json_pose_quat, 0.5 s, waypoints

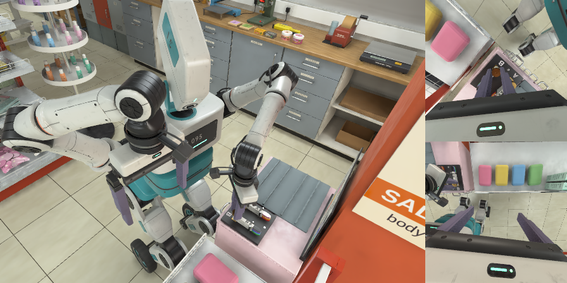R 336 -285 307, 0 0 -100, 0 -100 0, 128. L 382 -31 47, 0 0 -100, -86 51 0, 24. Base. Camera 645 -452 785, -51 54 -67, 69 72 6
{"right": {"position": [0.336, -0.285, 0.307], "rotation": [0.000, -1.000, 0.000, 0.000], "gripper": 0.128}, "left": {"position": [0.382, -0.031, 0.047], "rotation": [0.000, 0.497, -0.868, 0.001], "gripper": 0.024}, "base": [0.000, 0.000, 0.000]}

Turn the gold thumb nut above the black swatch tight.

{"left": {"rotation": [0.000, 0.311, -0.950, 0.000], "gripper": 0.000}}
